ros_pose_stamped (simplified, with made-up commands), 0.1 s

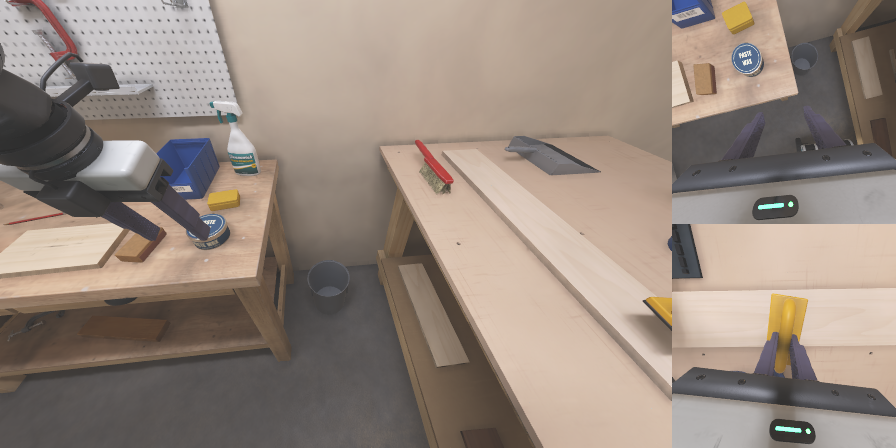R 305 -617 1051, -1 1 -100, 100 -6 -1, 21. L 406 259 1112, 31 0 -95, 0 -100 0, 74. Base. Head 0 44. Camera 152 -1 1373, 72 0 -69, 0 -100 0
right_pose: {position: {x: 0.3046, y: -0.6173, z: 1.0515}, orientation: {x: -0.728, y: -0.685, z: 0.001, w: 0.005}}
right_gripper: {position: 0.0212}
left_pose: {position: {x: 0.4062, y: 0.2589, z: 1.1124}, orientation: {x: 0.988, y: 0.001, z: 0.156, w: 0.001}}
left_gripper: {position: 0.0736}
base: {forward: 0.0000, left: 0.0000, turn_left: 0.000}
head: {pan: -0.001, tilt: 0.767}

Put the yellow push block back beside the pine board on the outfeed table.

right_pose: {position: {x: 0.3055, y: -0.6302, z: 1.0364}, orientation: {x: -0.728, y: -0.685, z: 0.004, w: 0.000}}
right_gripper: {position: 0.0156}
left_pose: {position: {x: 0.4061, y: 0.2592, z: 1.1123}, orientation: {x: 0.988, y: 0.001, z: 0.155, w: 0.001}}
base: {forward: -0.0002, left: 0.0000, turn_left: 0.000}
head: {pan: 0.001, tilt: 0.767}
